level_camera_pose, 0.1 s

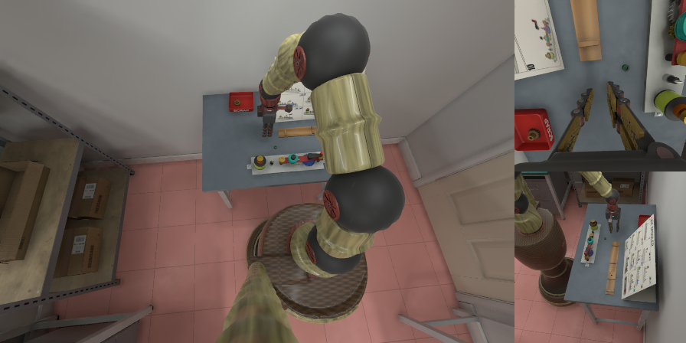R 48 840 533, -1 100 1, 3 1 -100, 28. Camera 904, 0 93 36, 100 0 0
R512710383499600501503501400028

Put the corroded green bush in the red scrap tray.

R518711375500600500503500400028
